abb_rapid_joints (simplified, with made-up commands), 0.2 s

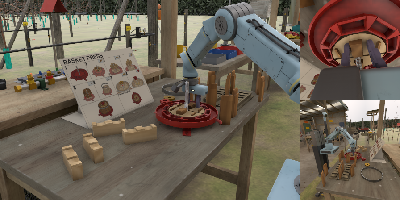R joints 24 56 -12 71 -5 63 35, 613 -321 858, 0 0 -100, -100 0 0, 37. Torso joints 505. Base. Camera 93 671 1256, 56 -76 -32, -81 -59 -1
MoveAbsJ [24.0,56.2,-11.8,71.1,-5.0,63.0,35.2], v10, fine, tool0;
g_MoveTo 36.8;
Set_torso [505.2];
Set_base [0.0,0.0,0.0];

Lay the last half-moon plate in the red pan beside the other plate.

MoveAbsJ [24.0,56.2,-11.8,71.2,-5.0,63.0,35.2], v10, fine, tool0;
g_MoveTo 41.7;
